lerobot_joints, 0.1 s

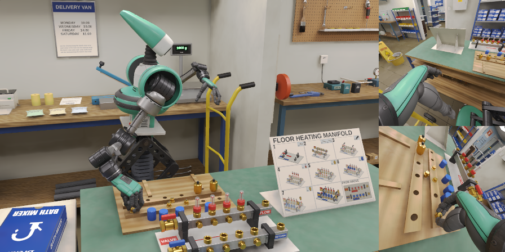R joints -33 -1 113 94 72 -95 -70, -167 -584 42, 0 0 -100, 86 -51 0, 9, tips 15 33 124, 24 58 126, 7 57 126, -10 40 64, -21 40 58. L joints 45 45 -33 129 89 -76 26, 336 22 263, -39 -38 -84, -66 75 -3, 96, tips 15 12 123, 21 -106 124, 4 -106 125, -13 -107 122, -28 -104 102. Torso joints 297. Base. Camera -313 -1709 724, 29 90 -31, 95 -30 1
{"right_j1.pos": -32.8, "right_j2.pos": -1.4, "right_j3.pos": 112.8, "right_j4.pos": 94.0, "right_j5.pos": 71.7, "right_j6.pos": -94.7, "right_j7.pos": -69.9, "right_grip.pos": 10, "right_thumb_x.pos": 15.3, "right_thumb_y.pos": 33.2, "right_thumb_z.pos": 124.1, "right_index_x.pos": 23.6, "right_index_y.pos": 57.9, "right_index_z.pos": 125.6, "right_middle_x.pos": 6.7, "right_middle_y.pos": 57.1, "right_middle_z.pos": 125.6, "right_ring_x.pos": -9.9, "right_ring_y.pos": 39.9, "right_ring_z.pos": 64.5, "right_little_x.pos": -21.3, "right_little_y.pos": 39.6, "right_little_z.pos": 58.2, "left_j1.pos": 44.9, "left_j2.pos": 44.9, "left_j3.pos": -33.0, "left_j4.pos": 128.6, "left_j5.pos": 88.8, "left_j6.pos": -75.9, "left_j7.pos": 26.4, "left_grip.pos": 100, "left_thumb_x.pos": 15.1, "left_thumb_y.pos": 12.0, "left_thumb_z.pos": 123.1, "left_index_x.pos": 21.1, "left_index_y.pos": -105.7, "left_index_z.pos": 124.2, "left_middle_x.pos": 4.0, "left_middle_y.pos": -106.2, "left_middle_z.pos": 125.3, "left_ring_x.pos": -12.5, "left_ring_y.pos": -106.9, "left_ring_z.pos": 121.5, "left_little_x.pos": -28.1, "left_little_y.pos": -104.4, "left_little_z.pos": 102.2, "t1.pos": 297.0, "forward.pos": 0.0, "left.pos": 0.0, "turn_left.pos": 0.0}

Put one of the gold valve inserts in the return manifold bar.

{"right_j1.pos": -33.6, "right_j2.pos": -1.1, "right_j3.pos": 113.5, "right_j4.pos": 95.3, "right_j5.pos": 72.5, "right_j6.pos": -95.9, "right_j7.pos": -68.2, "right_grip.pos": 0, "right_thumb_x.pos": 15.9, "right_thumb_y.pos": 39.3, "right_thumb_z.pos": 122.7, "right_index_x.pos": 23.6, "right_index_y.pos": 55.3, "right_index_z.pos": 124.6, "right_middle_x.pos": 6.5, "right_middle_y.pos": 53.4, "right_middle_z.pos": 124.1, "right_ring_x.pos": -9.9, "right_ring_y.pos": 40.4, "right_ring_z.pos": 62.1, "right_little_x.pos": -21.2, "right_little_y.pos": 39.6, "right_little_z.pos": 56.1, "left_j1.pos": 44.8, "left_j2.pos": 44.9, "left_j3.pos": -33.0, "left_j4.pos": 128.6, "left_j5.pos": 88.8, "left_j6.pos": -75.8, "left_j7.pos": 26.4, "left_grip.pos": 100, "left_thumb_x.pos": 15.1, "left_thumb_y.pos": 12.0, "left_thumb_z.pos": 123.1, "left_index_x.pos": 21.1, "left_index_y.pos": -105.7, "left_index_z.pos": 124.2, "left_middle_x.pos": 4.0, "left_middle_y.pos": -106.2, "left_middle_z.pos": 125.3, "left_ring_x.pos": -12.5, "left_ring_y.pos": -106.9, "left_ring_z.pos": 121.5, "left_little_x.pos": -28.1, "left_little_y.pos": -104.4, "left_little_z.pos": 102.2, "t1.pos": 297.0, "forward.pos": -0.2, "left.pos": 0.1, "turn_left.pos": 0.0}
